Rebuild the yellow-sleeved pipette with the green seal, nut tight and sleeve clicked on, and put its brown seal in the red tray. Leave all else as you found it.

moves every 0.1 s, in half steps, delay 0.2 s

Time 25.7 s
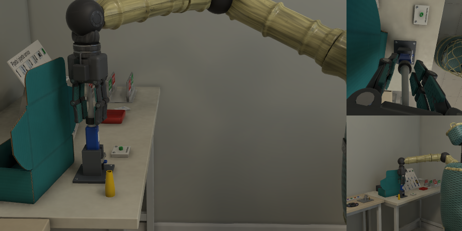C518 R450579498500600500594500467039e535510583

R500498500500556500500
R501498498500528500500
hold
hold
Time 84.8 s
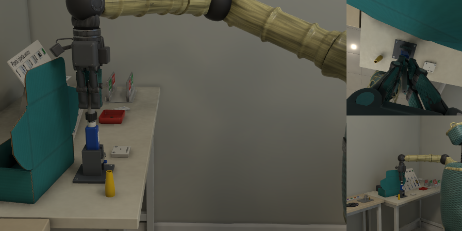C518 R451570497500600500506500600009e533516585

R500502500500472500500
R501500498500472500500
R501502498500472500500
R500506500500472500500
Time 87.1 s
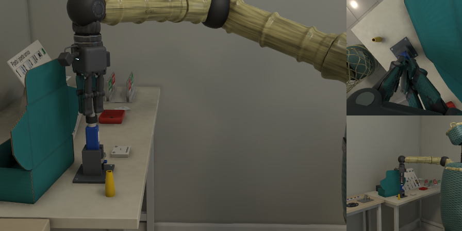C518 R451574497500600500438500578013e532522587

R498500499
R498514499500502500500
R500532497
R501530498
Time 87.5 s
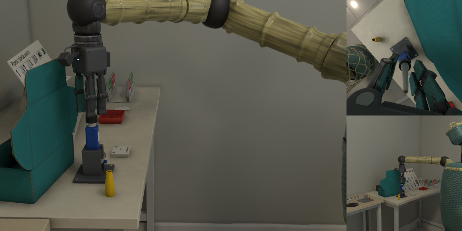C518 R451574497500600500438500578036e532522587

hold
hold
R501498498500500500464
hold
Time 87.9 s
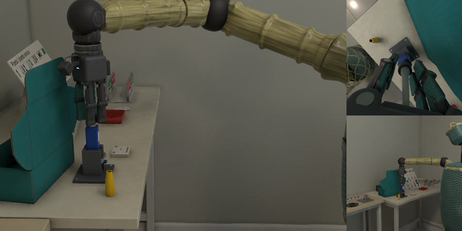C518 R451579497500600500439500579036e532524587

hold
hold
hold
hold
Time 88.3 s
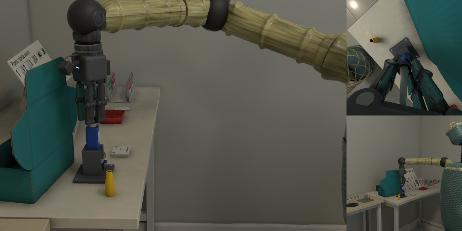C518 R451578497500600499439500579025e532524587

hold
hold
R500498500
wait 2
R500500500502522501500
R500500500502548501500
R500500500501572498500
R500500500501590498500
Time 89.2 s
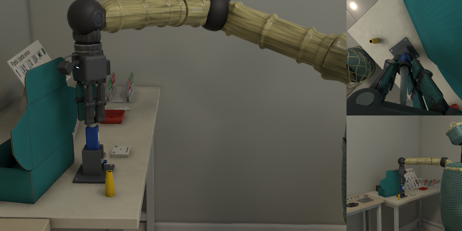C518 R451578497500600499444500583025e532523587

R502500501500600500500
R502500501500604500500
R500500500500604500500
R500500500501606498500
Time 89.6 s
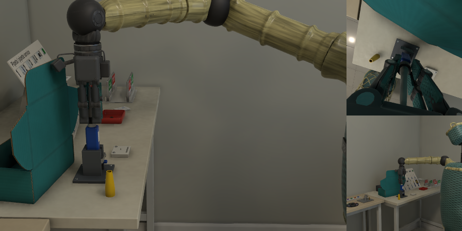C518 R451579497500600500503500600025e533519586

R500500500501608498500e502480491
R500500500500606500500
R500500500500608500500
R500500500500608500500
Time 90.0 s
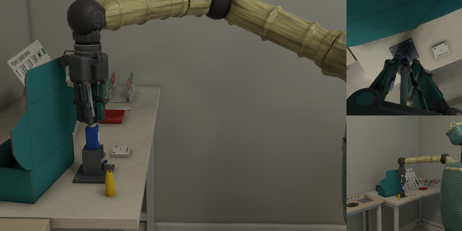C518 R450579497500600500573500568025e534514585

R500500500500608500500
R500500500500608500500
R500500500500608500500
R500498500500604500500
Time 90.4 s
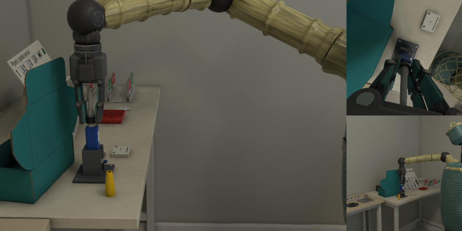C518 R450579498500600500600500494025e535509583

R500498500500588500500
R500498500499568502500
R500498500499540502500
R501498498500514500513
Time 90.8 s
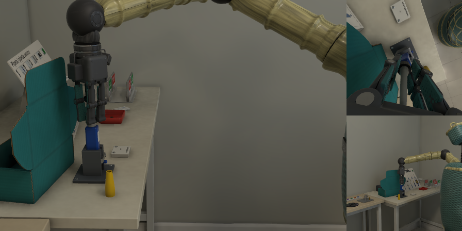C518 R450579498500600500569500428025e537502580

R500498497500502500500
hold
hold
R500500500500498500500
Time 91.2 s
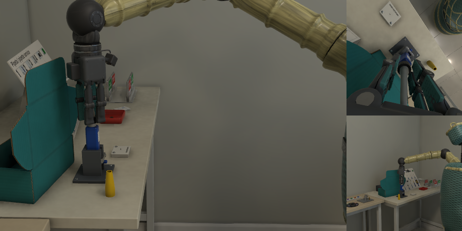C518 R450579498500600500556500417038e537501579

R500500500500482500500
R500500500500458500500
R500500500500430500500
R500502500500408500500
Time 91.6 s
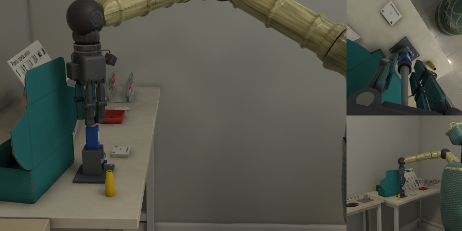C518 R450579498500600500560500420038e537501580

R500502500500398500500
R501500498501394498500
R501500498501392498500
R501500498500392500500
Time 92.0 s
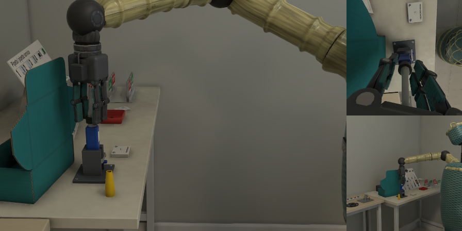C518 R450579498500600500596500471038e536507582

R501500498500394500500
R501498498500394500500
R501500498500392500500
R501502498500392500500
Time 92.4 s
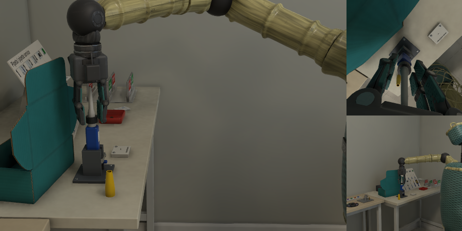C518 R451579498500600500588500548038e534513584

R501500498501394498500
R500500497501396498500e493528505
R500500497500398500500
R500500500500398500500
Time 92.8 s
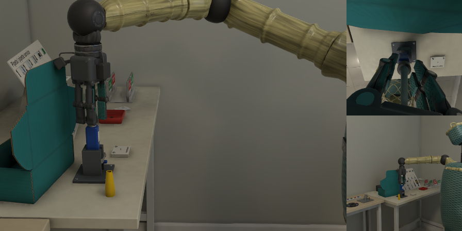C518 R451579498500600500526500596038e533518586

R500498500500410500500
R501500498500430500500
R500502500500458500500
R500500500500482500500
